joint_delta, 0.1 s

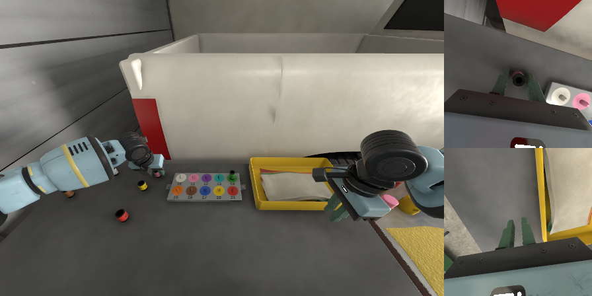R joints 95 66 -64 129 87 -100 -30, 393 -296 128, -1 0 -100, 100 0 -1, 15. L joints 102 44 -86 87 66 -70 49, 622 280 22, 31 1 -95, 5 -100 0, 36. Torso joints 400. Base. Head 0 40. Camera 201 0 515, 77 0 -64, 0 -100 0

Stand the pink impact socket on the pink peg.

L500500500500500500500492 B500500500 E500500
